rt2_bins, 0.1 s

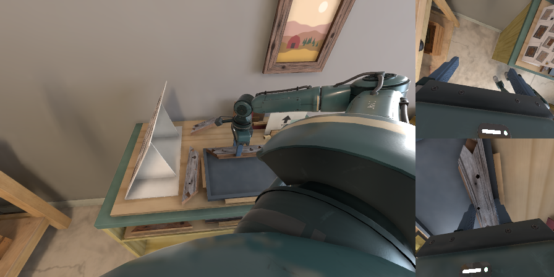R 327 -473 46, 0 0 -100, 76 -65 0, 42. L 596 253 416, 29 -19 -94, -56 -83 -1, 110. Base. Head -45 42. Camera 88 -59 523, 52 -53 -67, -71 -71 0

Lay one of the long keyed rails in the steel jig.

0 128 128 128 128 128 128 133 128 128 128 128 128 128 0 128 128 128 128 128
